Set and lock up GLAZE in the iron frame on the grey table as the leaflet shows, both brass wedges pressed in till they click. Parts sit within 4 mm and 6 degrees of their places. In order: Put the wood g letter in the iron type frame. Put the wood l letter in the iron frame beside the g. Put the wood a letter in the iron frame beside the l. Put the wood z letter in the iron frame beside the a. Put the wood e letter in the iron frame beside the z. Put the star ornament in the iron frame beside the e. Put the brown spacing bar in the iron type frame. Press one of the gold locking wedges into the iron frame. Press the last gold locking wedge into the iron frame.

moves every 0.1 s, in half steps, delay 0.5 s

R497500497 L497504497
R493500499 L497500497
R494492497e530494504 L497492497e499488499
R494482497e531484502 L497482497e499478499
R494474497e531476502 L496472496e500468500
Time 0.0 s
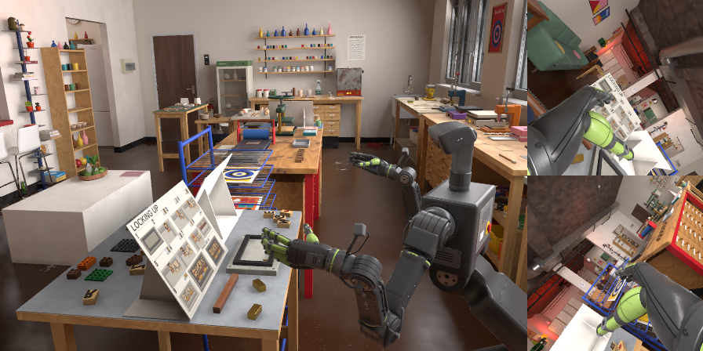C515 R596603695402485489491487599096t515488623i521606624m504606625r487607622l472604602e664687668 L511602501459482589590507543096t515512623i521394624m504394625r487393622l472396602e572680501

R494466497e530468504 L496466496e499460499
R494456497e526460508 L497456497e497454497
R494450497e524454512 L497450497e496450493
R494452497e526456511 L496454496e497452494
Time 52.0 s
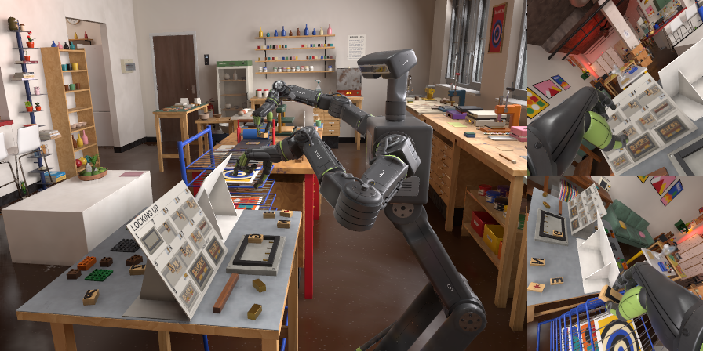C515 R494575722492599494428490431010t515529624i515565625m506545563r490542556l478542551e579546709 L484580551452587511584550479037t515489624i515418626m506457574r490460566l479461559e548579463

R436430405477496539500e473502482
R441434417475508540500e494500497
R451448436477516539500e510500510
R460458453479520536500e520508517
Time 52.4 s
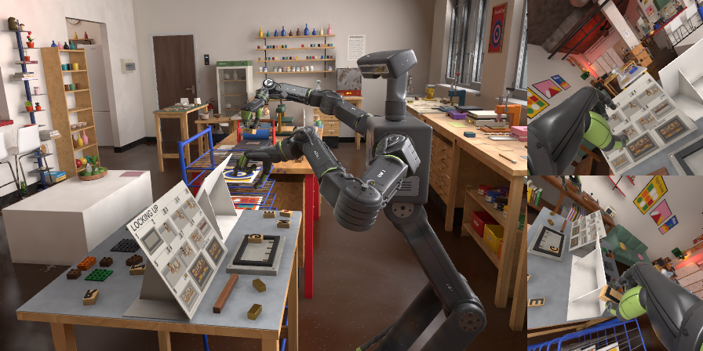C515 R480567706479596485444475421010t515529624i515565625m506545563r490542556l478542551e569541703 L484581551452587511584550479037t515489624i515418626m506457574r490460566l479461559e548579463

R463470464481524534500e519514521
R463482469484526534500e519518521
R463494472486526531500e513530521
R467504476489524528500e506540523
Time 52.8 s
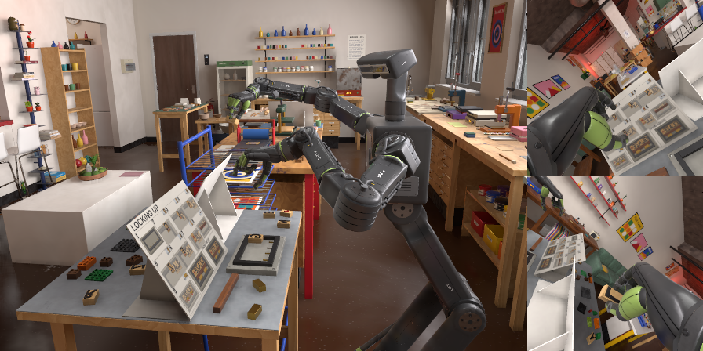C515 R464553686454583469458449425010t515529624i515565625m506545563r490542556l478542551e564537698 L484581551452587511584550479037t515489624i515418626m506457574r490460566l479461559e548579463

R474514481492520523500t503517495r500501500e505548524
R481516485495516520500e500550523
R484518485496512518500e500552520
R487518487496510516500e500548517
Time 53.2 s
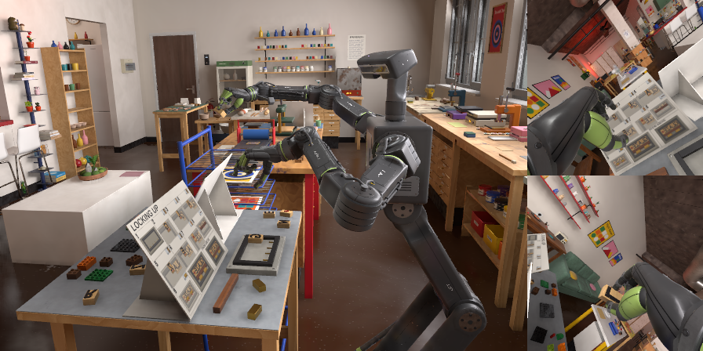C515 R454545678430564469463429440010t515529624i515565625m506545563r490542556l478542551e568534700 L484580551452587511584550479037t515489624i515418626m506457574r490460566l479461559e548579463

R490520485497508511500e500542514
R493518485499506510500e502540513
R494516486499506510500e503534511
R496516487499504510500
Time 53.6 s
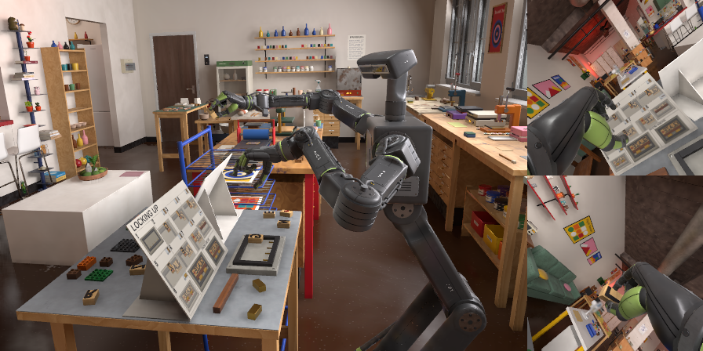C515 R447546675416549477467420450010t516529624i515565625m506545563r490543556l478542551e567541702 L484581551452587511584550479037t515489624i515418626m506457574r490460566l479461559e548580463

R498512487499504507500
R500510489500504506500
R501506490
hold
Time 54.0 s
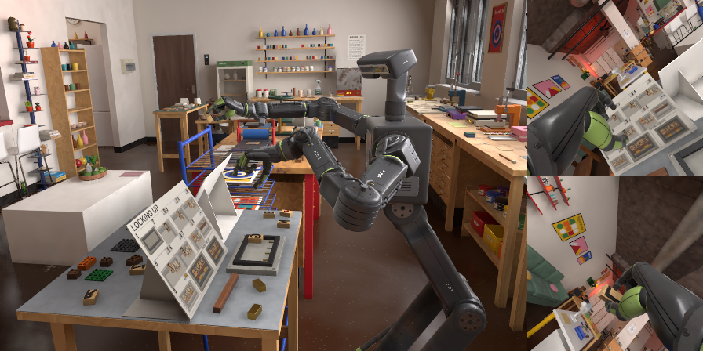C515 R444550673411541481471416453010t516529624i515565625m506545563r490543556l478542551e565549703 L484581551452587511584550479037t515489624i515418626m506457574r490460566l479461559e548580463

hold
hold
R501502493t500517495
R503502491
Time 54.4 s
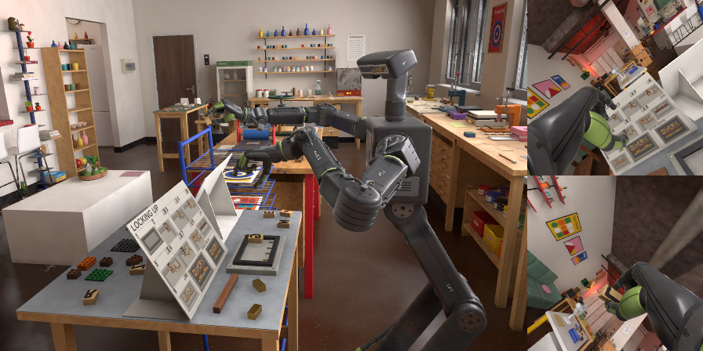C515 R443552672408536483474414455010t516529624i515565625m506545563r490543556l478542551e564555704 L484581551452587511584550479037t515489624i515418626m506457574r490460566l479461559e548580463

R507500490
hold
hold
R504502493
hold
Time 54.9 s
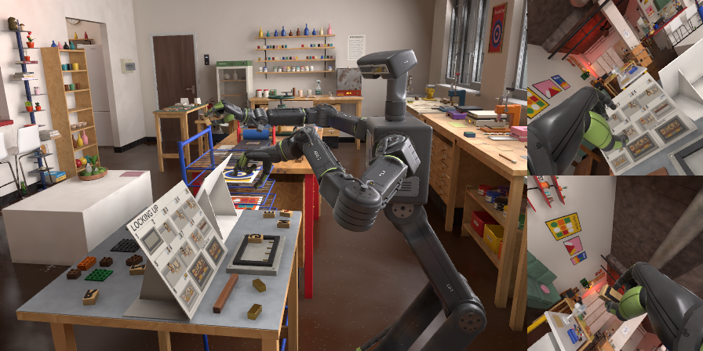C515 R442552672408536483475414455010t516529624i515565625m506545563r490543556l478542551e564555704 L484581551452587511584550479037t515489624i515418626m506457574r490460566l479461559e548580463

R506504491
R515514487501500496500
R529528481503498489500
R549548472505498483500
R566568464507496476500
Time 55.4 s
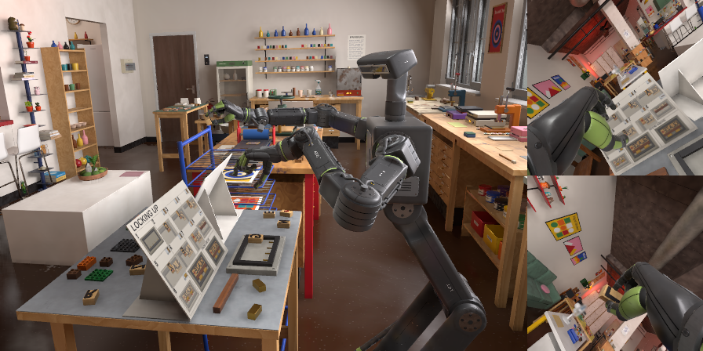C515 R443552672408536483475414455010t515529624i515565625m506545563r490543556l478542551e565556704 L484581551452587511584550479037t515489624i515418626m506457574r490460566l479461559e548580463

R576580459508496472500
R580586455509496467500
R581594451508494466500
R580594449509494467500
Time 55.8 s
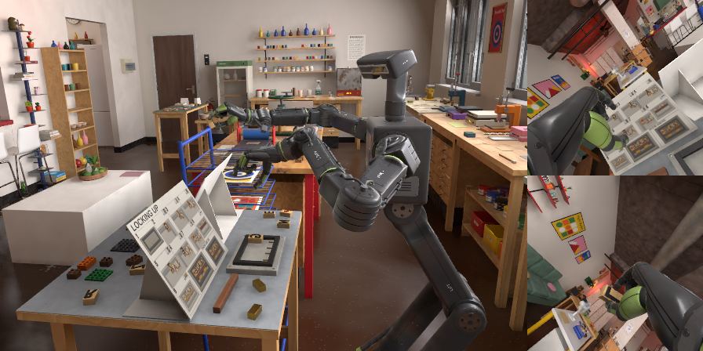C515 R447557670411542482470417453010t515529624i515565625m506545563r490543556l478542551e567556706 L484581551452587511584550479037t515489624i515418626m506457574r490460566l479461559e548580463

R574600449511494466500
R569606449511494463500
R559612451509492462500
R547610454511492463500
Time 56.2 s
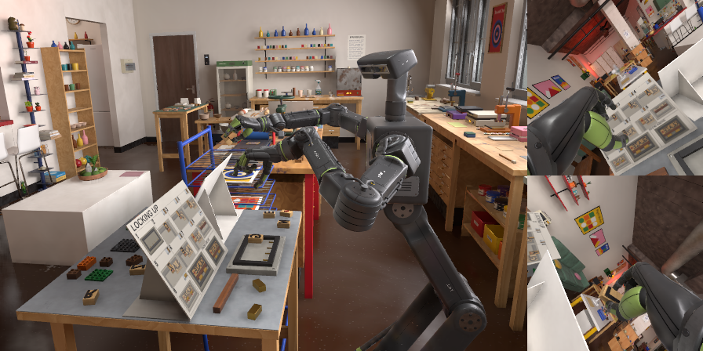C515 R464574664423561483455428447010t515529624i515565625m506545563r490543556l478542551e578556711 L484580551452587511584550479037t515489624i515418626m506457574r490460566l479461559e548580463

R529582464508496474500
R514554472504498484500
R514544469503496489500
R515538467503494489500
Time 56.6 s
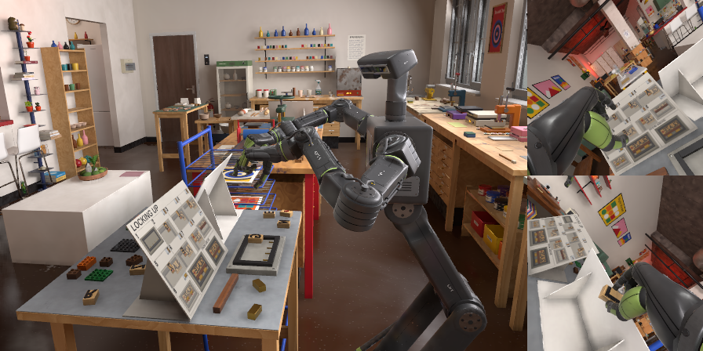C515 R481595657442580485441446440010t515529624i515565625m506545563r490543556l478542551e584550712 L484580551452587511584550479037t515489624i515418626m506457574r490460566l479461559e548580463

R515536470503494489500e497486492
R511532477504496490500e503494500
R512536479503498491500e506500503
R517544469504498490500e497506500
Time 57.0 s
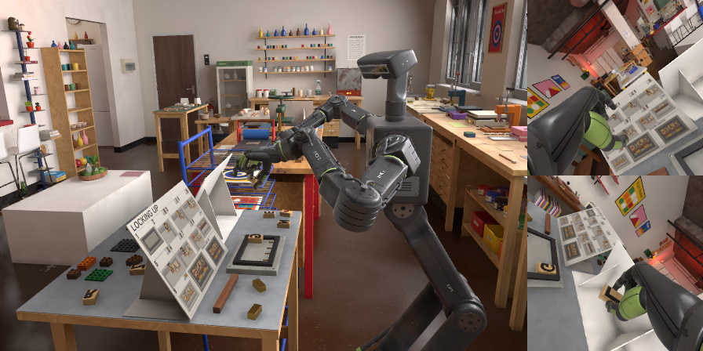C515 R487610652457589487435459436010t515529624i515565625m506545563r490543556l478542551e579546709 L484581551452587511584550479037t515489624i515418626m506457574r490460566l479461559e548580463

R522568457505500480500e496546510
R525604454508500466500e483578512
R525618457511498463500e476592507
R522606466511496469500e482590505
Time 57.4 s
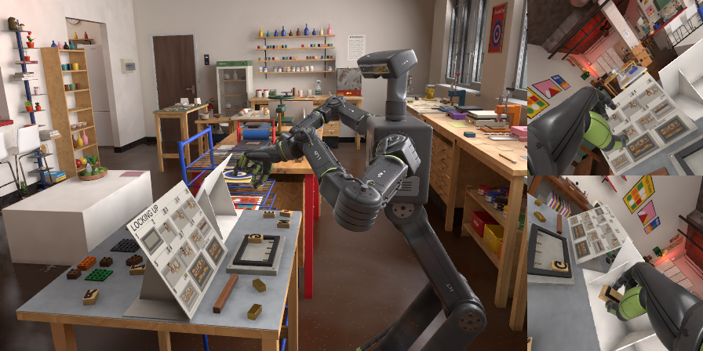C515 R489616651465593487434465434010t515529624i515565625m506545563r490543556l478542551e576547709 L484581551452587511584550479037t515489624i515418626m506457574r490460566l479461559e548579463

R519584474510496476500e496578507
R515556479507498484500e507558510
R512538484503500491500e516538512
R508530489
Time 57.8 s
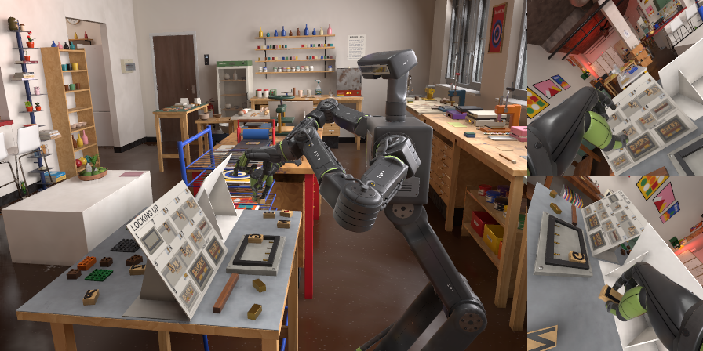C515 R492632647482598491431481430010t515529624i515565625m506545563r490543556l478542551e568550705 L484580550452587511584550479037t515489624i515418626m506457574r490460566l479461559e548580463

R506526491
R504524490
R505520489
R507516490
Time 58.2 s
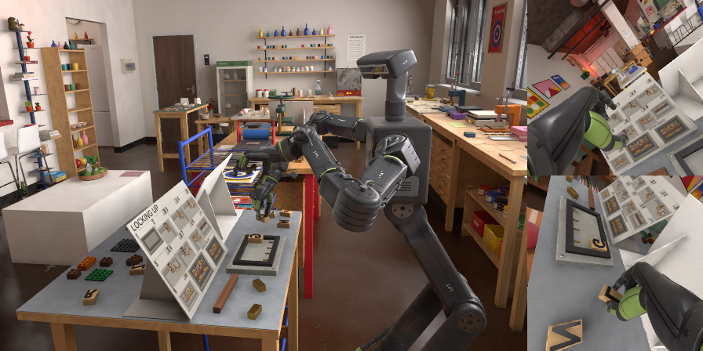C515 R494648644498600497430496428010t515529624i515565625m506545563r490543556l478542551e560562702 L484581551452587511584550479037t515489624i515418626m506457574r490460566l479461559e548580463

R507514490
R508514489
R508510489
R508508489
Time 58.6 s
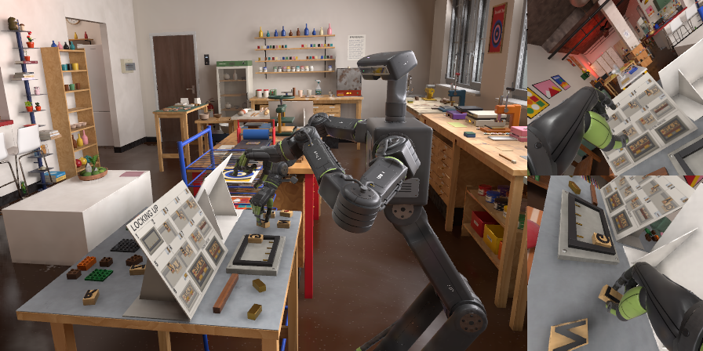C515 R494653644498600497430496428010t515529624i515565625m506545563r490543556l478542551e558564701 L484580551452587511584550479037t515489624i515418626m506457574r490460566l479461559e547580463

R507506487
hold
hold
R507504490
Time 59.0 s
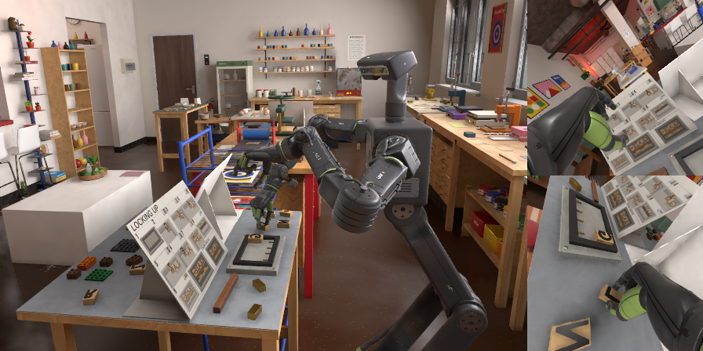C515 R495656644498600497431496428010t515529624i515565625m506545563r490543556l478542551e558566700 L484581551452587511584550479037t515489624i515418626m506457574r490460566l479461559e547580463

R507508490
R508508489
hold
hold
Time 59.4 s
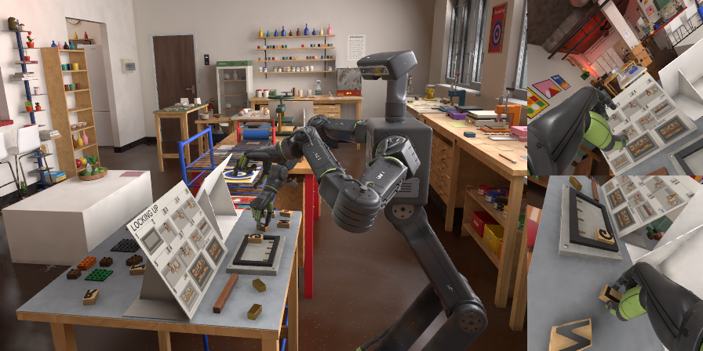C515 R494657644498600497431496428010t515529624i515565625m506545563r490543556l478542551e557567700 L484581551452587511584550479037t515489624i515418626m506457574r490460566l479461559e547580463

R508504489
R508500489t501513497i502489497
Rt501504499i501496499
Rt500499500i500501500
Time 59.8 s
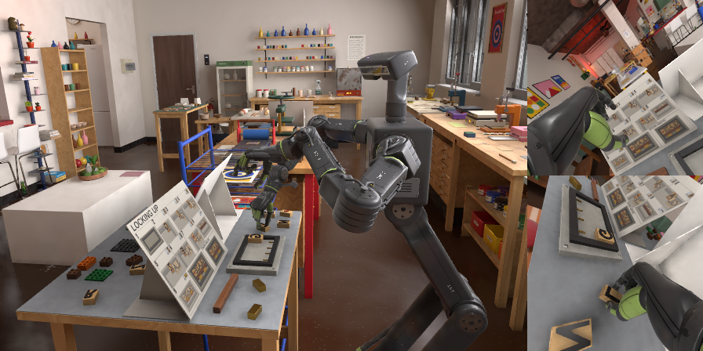C515 R494657644498600497430496428010t515529624i515565625m506545563r490543556l478542551e557567700 L484580551452587511584550479037t515489624i515418626m506457574r490460566l479461559e547580463

Rt500497500i500503500
Rt500495500i500505500
Rt500491500i500508500m500499505r500498503l500498504
Rt500493500i500506500m500498507r500497504l500499503
Rm500499509r500498507l501498506
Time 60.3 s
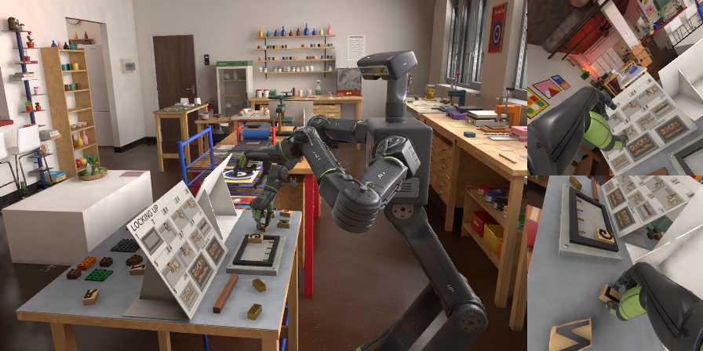C515 R494657644498600497430496428011t515529624i515566625m506545563r490543556l478542551e557567700 L484581551452587511584550479037t515489624i515418626m506457574r490460566l479461559e547580463

R507498490m500500506
R507484490m500501504r500499503l500500503
R507466490500502500500t500494500i500506500r500500502l500500502
R510456487497518497500t500488500i500512500m500500502r500500502e544492532
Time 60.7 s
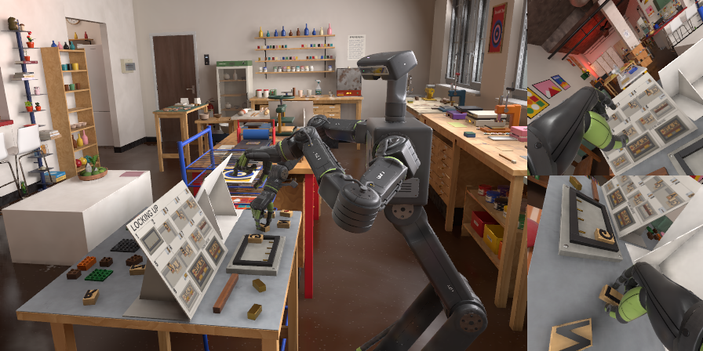C515 R494657644498600497430496428021t515522624i515573625m506544565r490542558l478540553e557567700 L484581551452587511584550479037t515489624i515418626m506457574r490460566l479461559e547580463

R511454489493538496500m500500501e550498535
R510468490490552493500r500500502l501500501e556522537 Le445510542
R508486494487560493500r500500501e556542532
R507494496486564495500e553542529
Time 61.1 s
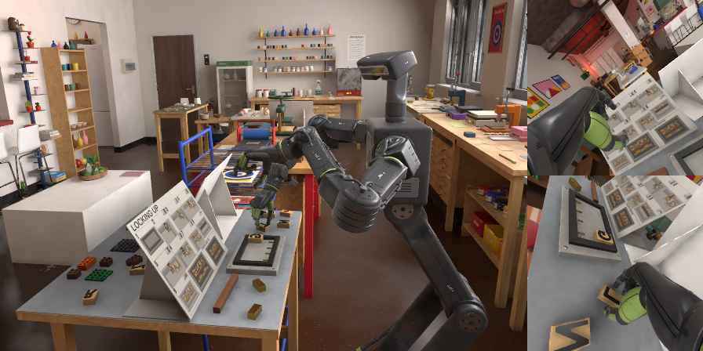C515 R494654644498600497430496428025t515519624i515575625m506543573r490540564l478539557e558566701 L484581551452587511584550479037t515489624i515418626m506457574r490460566l479461559e547580463

R506492494484566496500e543532522
R507492493483568497500
R508494491483570500500
R508494491484570502500
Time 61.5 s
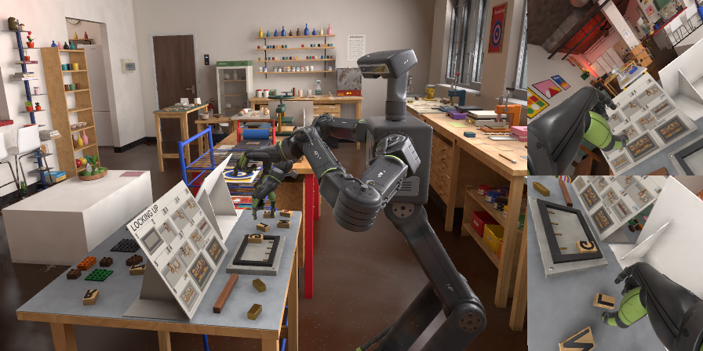C515 R495646643500600491412495452042t515508624i515586625m506543574r490540566l479539559e563566704 L484581551452587511584550479037t515489624i515418626m506457574r490460566l479461559e548579463

R508498491483568503500
R507498493485568504500
R507498493486564506500e507520498
R506498491487552504500
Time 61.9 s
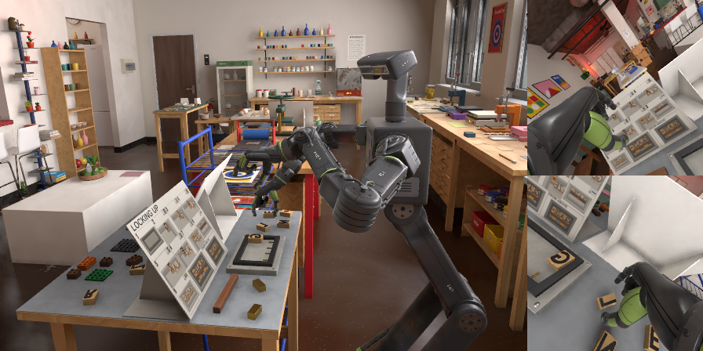C515 R497644643494598480400495501043t515507624i515586625m506543574r490540566l479539559e567575706 L484581551452587511584550479037t515489624i515418626m506457574r490460566l479461559e548580463

R506500491492538503500
R504502493496522501500
hold
hold
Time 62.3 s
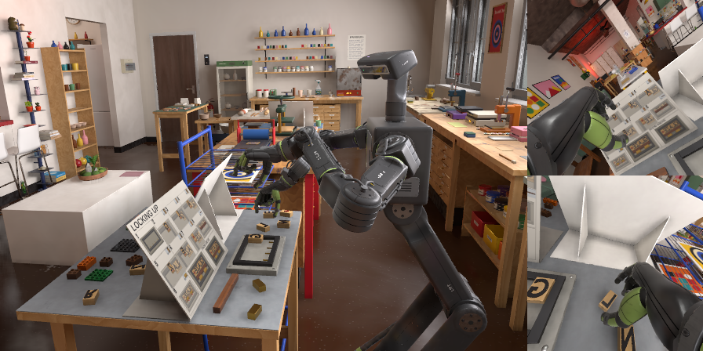C515 R498642642480595475414495550043t515507624i515586625m506543574r490540566l479539559e565583703 L484581551452587511584550479037t515489624i515418626m506457574r490460566l479461559e547580463

hold
R500500497
hold
R499504499
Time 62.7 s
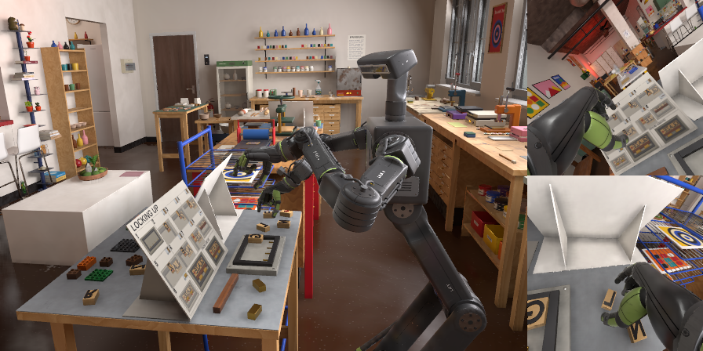C515 R498642641471593475429496570043t515507624i515586625m506543574r490540566l479539559e560587699 L484581550452587511584550479037t515489624i515418626m506457574r490460566l479461559e548580463

R493516502
R486528506
R482538507
R483542506
R490540502
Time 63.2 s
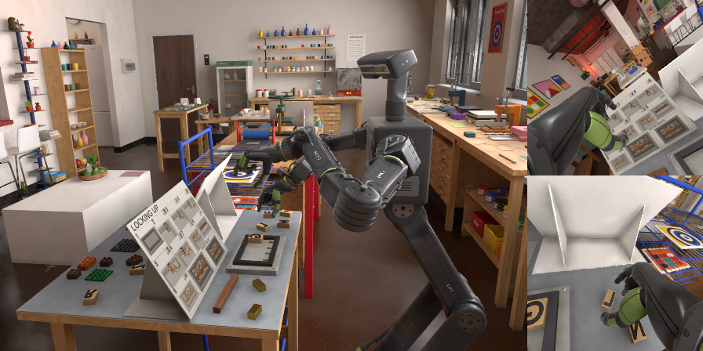C515 R498642641471593476428496570043t515507624i515586625m506543574r490540566l479539559e560587699 L484581551452587511584550479037t515489624i515418626m506457574r490460566l479461559e547580463

R497536497
R501532496e529500519
R501528496
R500516497
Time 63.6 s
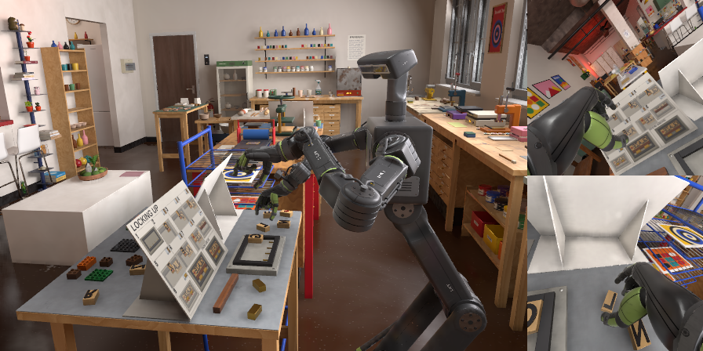C515 R495647643472593476428496570043t515507624i515586625m506543574r490540566l479539559e561589698 L484581551452587511584550479037t515489624i515418626m506457574r490460566l479461559e548580463

hold
hold
Rt500508500i500492500
Rt500513500i500487500
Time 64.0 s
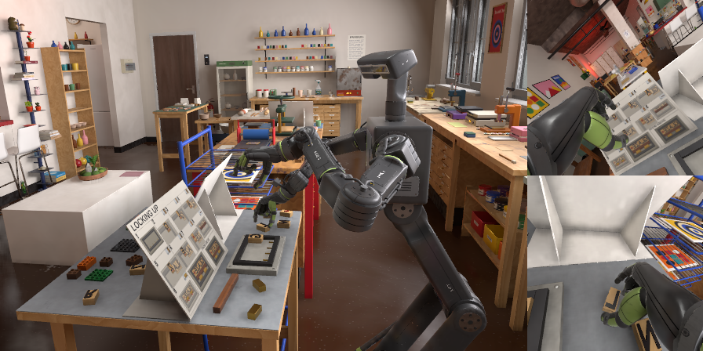C515 R494654643472593475428497570043t515507624i515586625m506543574r490540566l479539559e561592697 L484581551452587511584550479037t515489624i515418626m506457574r490460566l479461559e548580463

Rt500512500i500487500
Rt500501500i500499500
Rt501506499i501493499m500500498r500500499l500500499
Rt501513498i502487498m500500497r500500497l500500497
Rt501516497i502484497m500500497
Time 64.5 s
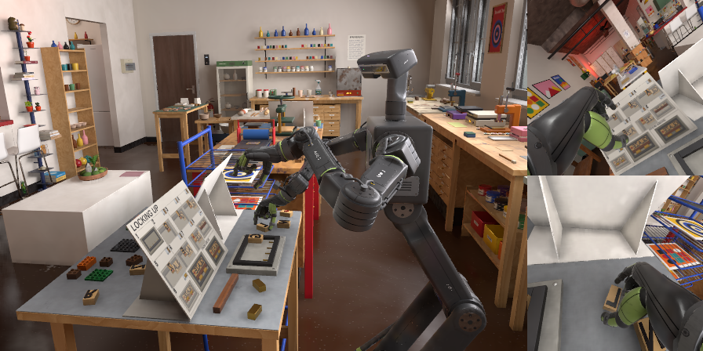C515 R494656643472593475428496570040t515509624i515585625m506543574r490540566l479539559e561593697 L484581551452587511584550479037t515489624i515418626m506457574r490460566l479461559e548579463

Rt501518497i502482497m500500497r500500497
Ri501482497m500500497r500500497l501501498
Rm500500497l501501498
Rm500500497r500500497l501501498
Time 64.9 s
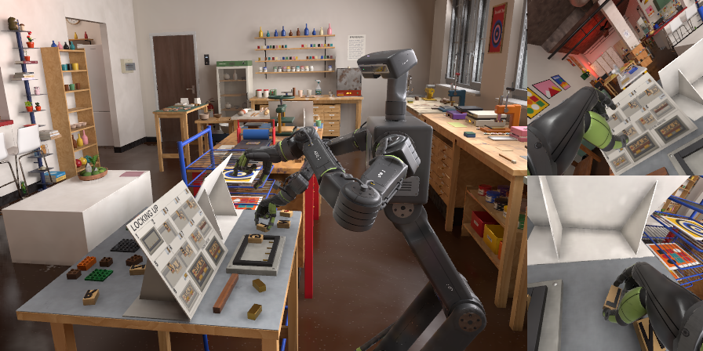C515 R494656643472593475428496570030t515516624i515577625m506544573r490540565l479539559e561593697 L484581551452587511584550479037t515489624i515418626m506457574r490460566l479461559e548579463

Rm500500497r500501497l500500498
hold
R499504496m500500497r500501497l500500498
hold
hold
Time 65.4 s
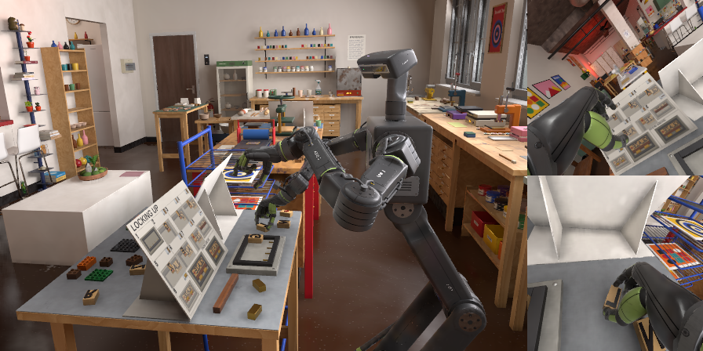C515 R494656643472593475428496570028t515517624i515576625m506544569r490540561l479540555e561593697 L484581551452587511584550479037t515489624i515418626m506457574r490460566l479461559e548579463

R500500497m500501498r500501499l500501499
R500488497
R499470496
R500448492500498500500r499501499
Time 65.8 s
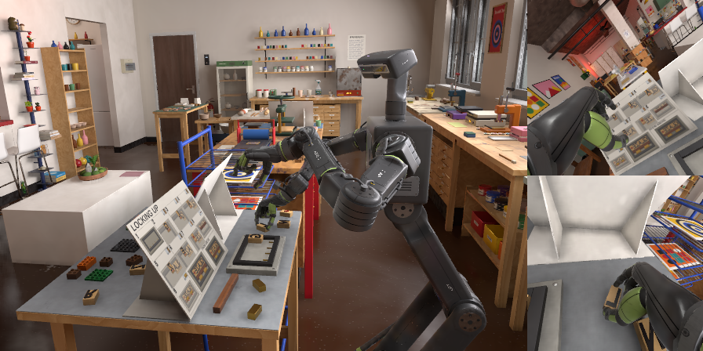C515 R494656643471593475428496570028t515516624i515576625m506544565r490541558l479540553e561593697 L484581551452587511584550479037t515489624i515418626m506457574r490460566l479461559e548579463

R500438480500494500500
R496446449500482500500e507466518
R493466418500470500500e496474507
R491482400500464500500e490488496
R489492394500462500500e487494490
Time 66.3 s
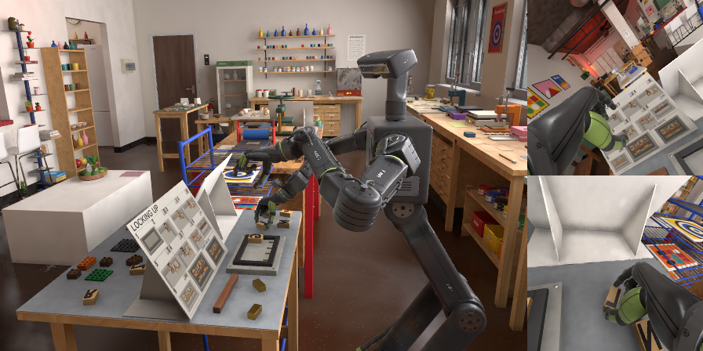C515 R494653643471593475428496570029t515516624i515576625m506545562r490542556l478541551e561592697 L484581551452587511584550479037t515489624i515418626m506457574r490460566l479461559e548579463

R490502395500460500500e487496487
R491506394500460500500
R493508404500464500500
R493512415500470500500
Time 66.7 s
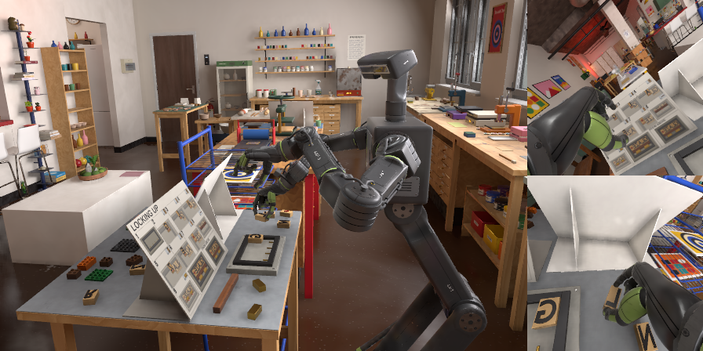C515 R493642634475593472420497560029t515516624i515576625m506545562r490542556l478541551e556587696 L484581551452587511584550479037t515489624i515418626m506457574r490460566l479461559e548580463

R493510438500478500500
R497508460500484500500e509494514
R498504479e516490529
hold
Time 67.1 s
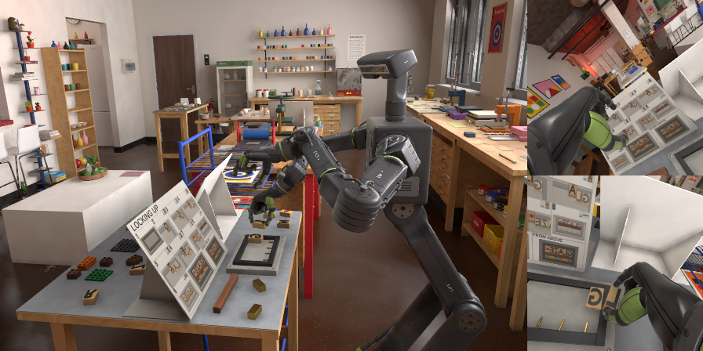C515 R491641611484593466406497534029t515516624i515576625m506545562r490542556l478541551e546587686 L484581550452587511584550479037t515489624i515418626m506457574r490460566l479461559e547580463

Rt500518497r500501500
hold
hold
R501510496500498503500
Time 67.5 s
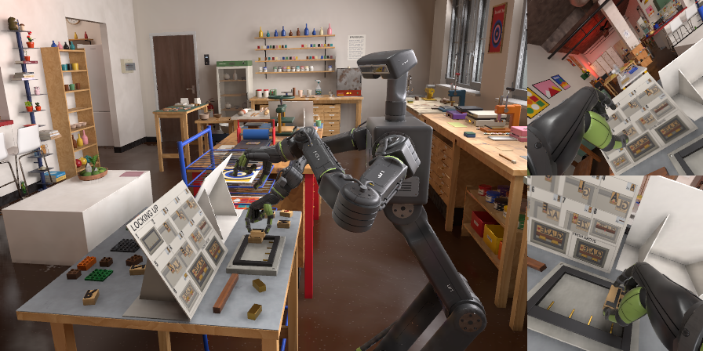C515 R490643598491593464402497517029t515516624i515576625m506545562r490542556l478541551e541588678 L484581550452587511584550479037t515489624i515418626m506457574r490460566l479461559e547580463

R503520494499494504500
R504524496
R501524499
R500524497
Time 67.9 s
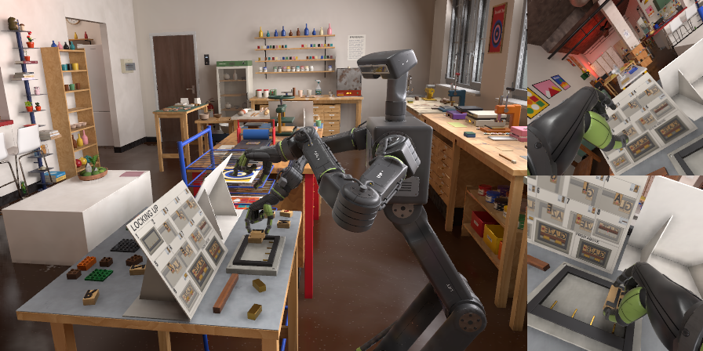C515 R490643597491593464401497516029t514516624i515576625m506545562r490543556l478541551e541588678 L484581551452587511584550479037t515489624i515418626m506457574r490460566l479461559e547580463

R501524499
R501520501
R501514504
R500508503
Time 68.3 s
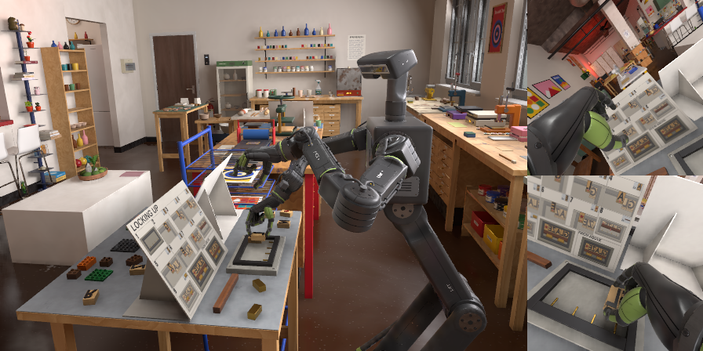C515 R491646596490592463401495513029t514517624i515576625m506545562r490543556l478541551e542590678 L484581551452587511584550479037t515489624i515418626m506457574r490460566l479461559e547580463

R500508500
hold
Rt500513498i502487498
Rt500504500i501495500
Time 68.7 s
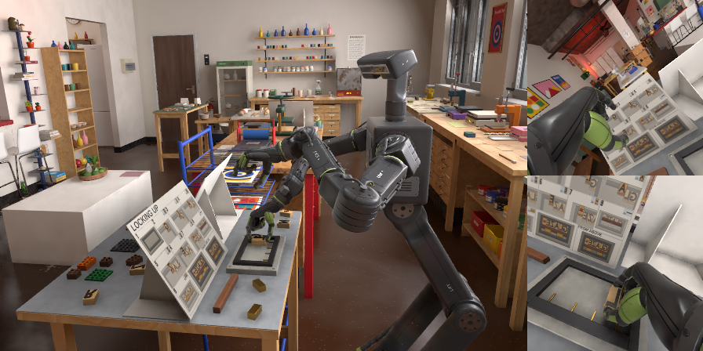C515 R491650597490592463401495514029t514517624i515576625m506545562r490543556l478541551e543593678 L484581551452587511584550479037t515489624i515418626m506457574r490460566l479461559e547580463

Rt500499500i500501500
Rt499497500i499503500
Rt499495500i499505500
Ri500505500m500499505r500498503l500499502
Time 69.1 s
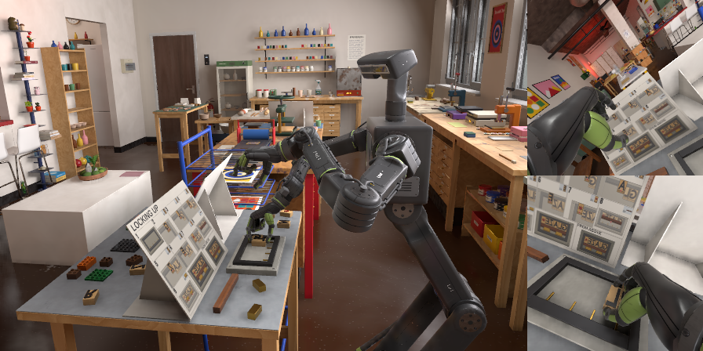C515 R491651597490592462401495514029t515517624i515576625m506545562r490543556l478541551e544593678 L484581550452587511584550479037t515489624i515418626m506457574r490460566l479461559e547580463

Ri500503500m500499506r500499503l501498505
Rm500500506r500498507l500499504
Rt500501500m500500506r500500504
R501502496502500507500t500501500m500500506r500500502l500500502
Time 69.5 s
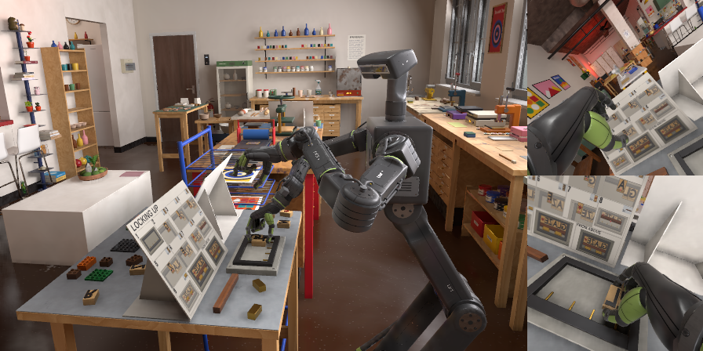C515 R491651598490592463401495514033t515514624i515579626m506545562r490543556l478541551e544593678 L484581551452587511584550479037t515489624i515418626m506457574r490460566l479461559e547580463

R503500494503500511500r500500502
R503500494503500511500e523500534
R496500496502500510500r500500502l501500502
R489498497500500511500r500500502
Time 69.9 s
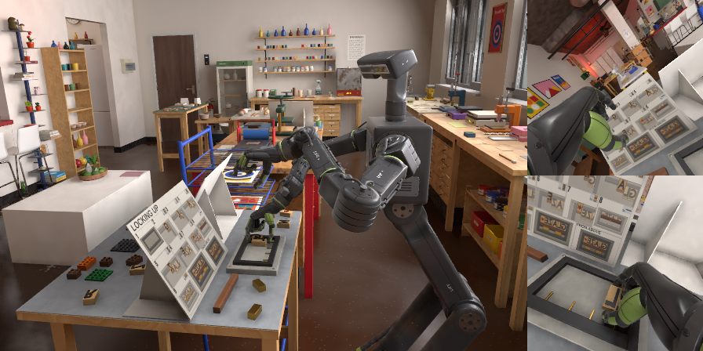C515 R491651598490592463401495514038t515511624i515582626m506544569r490541561l478540555e544593678 L484581551452587511584550479037t515489624i515418626m506457574r490460566l479461559e547580463

R486498500502500513500
R484500502502500510500r500499501l500500501
R484502502502500507500r500499501
R489502500
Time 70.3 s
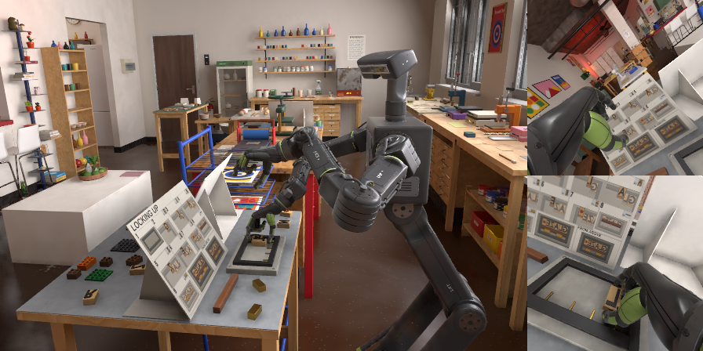C515 R491651597484592464402488513037t515512624i515582626m506544574r490541564l478540557e544595678 L484581551452587511584550479037t515489624i515418626m506457574r490460566l479461559e547580463

R491502497
hold
hold
R506502497
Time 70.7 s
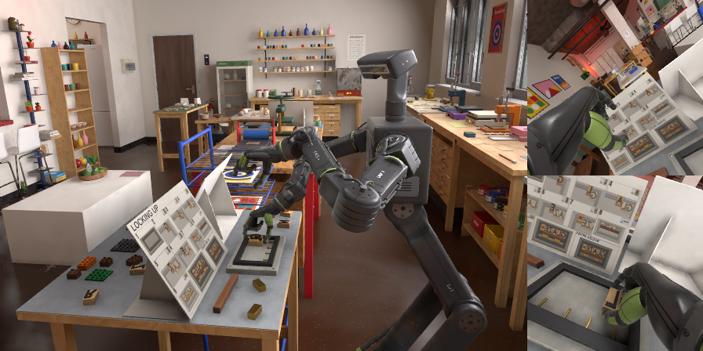C515 R488650598477591465403480513037t515512624i515582626m506544574r490541566l479540559e545596678 L484581551452587511584550479037t515489624i515418626m506457574r490460566l479461559e547580463

R510502496
hold
R503502497
hold
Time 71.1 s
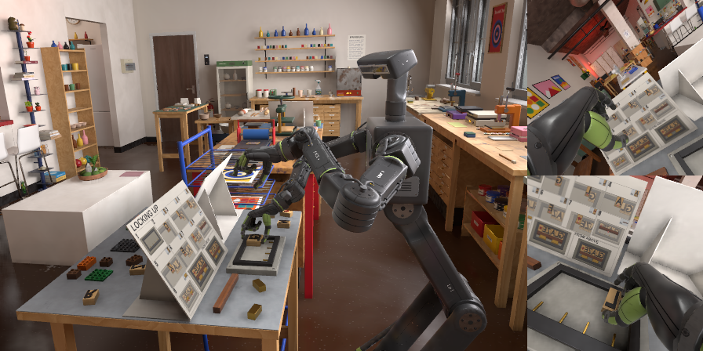C515 R486651598476591465403479513037t515511624i515582626m506544574r490540566l478540559e545596678 L484581551452587511584550479037t515489624i515418626m506457574r490460566l479461559e547580463

hold
R500484497e516480535
R501464499e513468538
R503440508501502501500e518456551
